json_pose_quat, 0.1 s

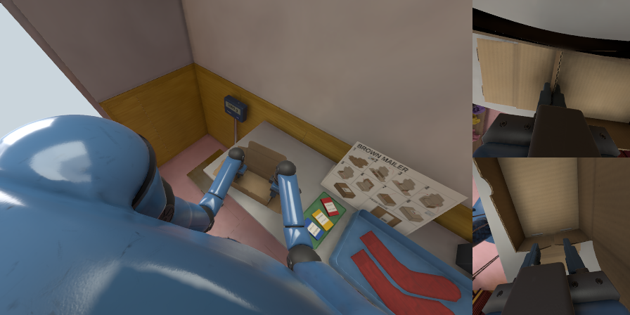R 479 31 76, 1 0 -100, 100 -1 1, 47. L 485 257 31, 9 0 -100, -2 -100 0, 7. Base. Camera 89 37 857, 49 29 -82, 51 -86 0
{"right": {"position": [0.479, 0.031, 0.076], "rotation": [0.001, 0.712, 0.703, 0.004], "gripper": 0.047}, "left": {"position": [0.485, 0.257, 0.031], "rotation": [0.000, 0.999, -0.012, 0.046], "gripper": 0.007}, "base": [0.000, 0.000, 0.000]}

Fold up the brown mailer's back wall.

{"right": {"position": [0.481, 0.030, 0.069], "rotation": [-0.001, 0.711, 0.703, 0.001], "gripper": 0.049}, "left": {"position": [0.486, 0.258, 0.030], "rotation": [0.000, 0.999, -0.012, 0.044], "gripper": 0.000}}
